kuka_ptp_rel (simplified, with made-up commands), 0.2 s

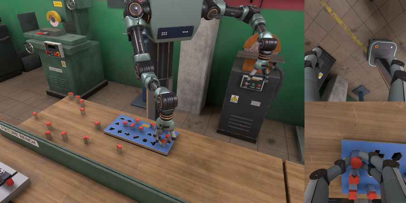R joints 26 -1 67 -3 -94 128, 557 -230 59, -1 -2 -100, -61 -79 2, 13, tips 0 -15 145, 12 14 146, -12 14 146. L joints -24 85 112 -104 70 -66, 369 466 189, 0 0 -100, 0 -100 0, 126, tips 0 75 145, 12 -74 147, -12 -74 147. Torso joints 909. Base. Camera 1202 -515 730, -80 28 -53, 32 95 0

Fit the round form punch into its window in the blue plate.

R: PTP_REL {A1 0.10, A2 0.04, A3 -1.40, A4 0.04, A5 1.30, A6 0.04}
R: GRIP(0.0)
L: PTP_REL {A1 -0.04, A2 0.05, A3 -0.01, A4 0.03, A5 -0.06, A6 0.01}
